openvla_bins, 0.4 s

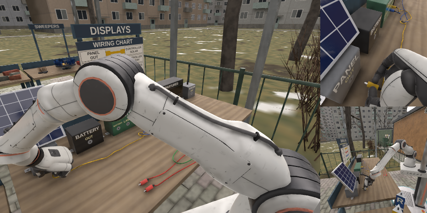R -455 276 720, -42 74 52, 66 -14 74, 0, tips 25 51 155, 26 81 156, 9 64 88, -15 61 79, -31 59 72. Base. Camera 594, -1 -90 -44

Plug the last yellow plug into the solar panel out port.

114 122 136 124 132 125 0 128 128 128 128 128 128 128 128 129 128 128 128 128 128 128 128 128 128
